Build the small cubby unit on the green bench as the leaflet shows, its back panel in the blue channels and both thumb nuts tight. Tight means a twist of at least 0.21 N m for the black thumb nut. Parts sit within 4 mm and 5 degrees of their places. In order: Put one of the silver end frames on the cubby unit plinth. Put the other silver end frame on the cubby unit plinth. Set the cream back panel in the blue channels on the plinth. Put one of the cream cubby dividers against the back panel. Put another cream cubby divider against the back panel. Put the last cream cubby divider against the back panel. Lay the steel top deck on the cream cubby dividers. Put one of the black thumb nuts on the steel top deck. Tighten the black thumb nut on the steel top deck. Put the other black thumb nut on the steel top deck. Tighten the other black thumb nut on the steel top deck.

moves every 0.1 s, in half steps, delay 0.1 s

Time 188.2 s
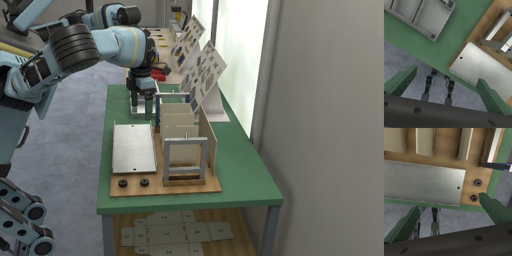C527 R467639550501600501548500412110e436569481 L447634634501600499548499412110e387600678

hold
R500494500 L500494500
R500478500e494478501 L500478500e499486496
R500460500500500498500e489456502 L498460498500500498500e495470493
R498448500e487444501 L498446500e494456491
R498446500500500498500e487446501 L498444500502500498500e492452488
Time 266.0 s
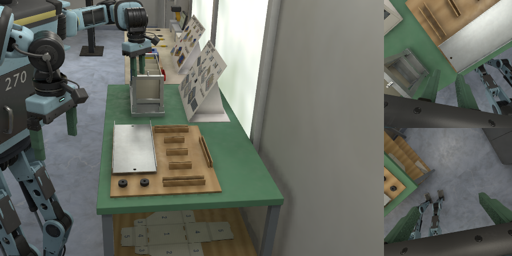C527 R432613446501600500469500405110e359538429 L456633617502600501433503426029e420587687

L480554418500536500500
L478560420502538502500
L478560422502538502500
L475562425500538502500
L472564427500536502500
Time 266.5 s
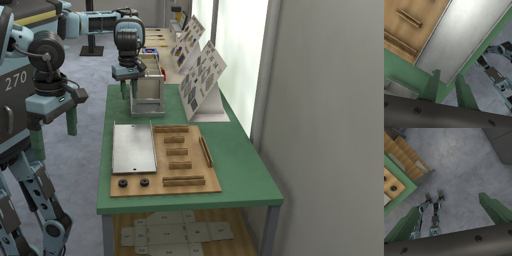C527 R432614446501600500469500405110e359538429 L450650595501600502411502454029e439592672

L472562431500536502500
L471558435500534500500e543532433
L474546448500528500500
L481532463500518500500
L490516481500510502500
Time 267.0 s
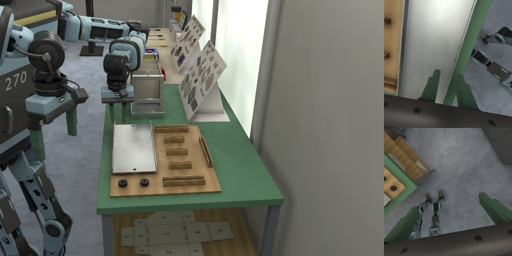C527 R432614446501600500469500405110e359538429 L443665578500600502402501483029e451601654

L497506495
L500500502500500500500
hold
hold
hold
L498516500
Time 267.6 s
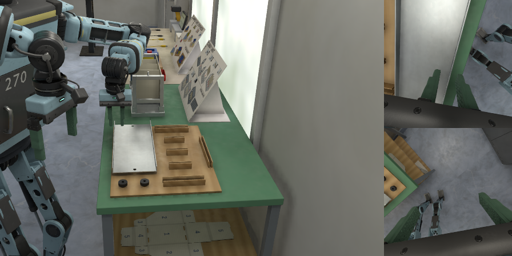C527 R432614446501600500469500405110e359538429 L442666577500600503401500485029e452603651

L494536499
L490552498
L488558498
L488560498
L490558498
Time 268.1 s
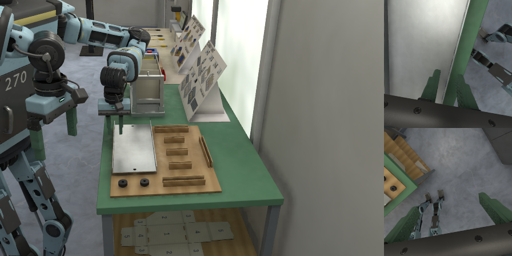C527 R432614446501600500469500405110e359538429 L440676576500600503401500485029e451608650

L496548499
L500534500
L500518500
hold
hold
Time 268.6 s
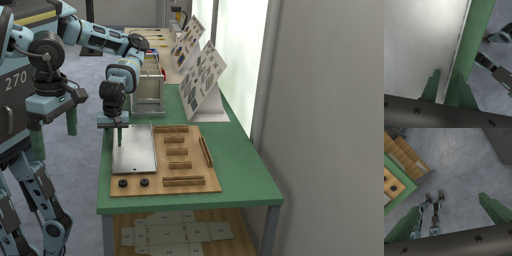C527 R432613446501600500469500405110e359538429 L439688576500600503401500485029e450614649

L500498500500500500471
hold
hold
hold
hold
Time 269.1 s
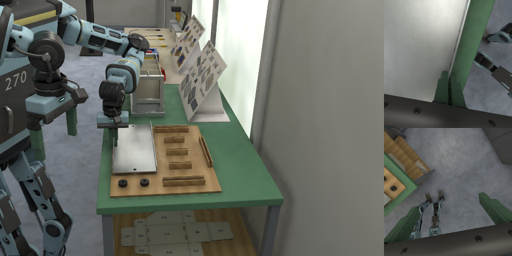C527 R432614446501600500469500405110e359538429 L438687576500600503401500485003e450614649

hold
L502476500e505482503
L503448505e506468509
L514422513e501454523
L521406527e494446538
L529398539e488440549
